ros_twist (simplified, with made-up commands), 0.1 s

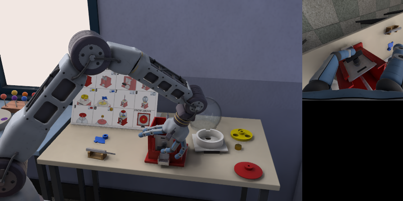R 642 -420 95, 10 42 -90, 22 87 43, 83, tips 2 0 147, 18 99 132, -18 99 132, -18 -54 147. Base. Camera -302 -575 728, 89 19 -41, 20 -98 -1

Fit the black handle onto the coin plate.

twist: {linear: {x: -0.005, y: 0.002, z: 0.006}, angular: {x: 0.06, y: 0.02, z: -0.75}}
gripper: {position: 0.083}
thumb: {thumb_x: 0.000, thumb_y: 0.000, thumb_z: 0.000}
index: {index_x: 0.000, index_y: 0.000, index_z: 0.000}
middle: {middle_x: 0.000, middle_y: 0.000, middle_z: 0.000}
ring: {ring_x: 0.000, ring_y: 0.000, ring_z: 0.000}
cmd_vel: {linear: {x: 0.000, y: 0.000}, angular: {z: 0.00}}
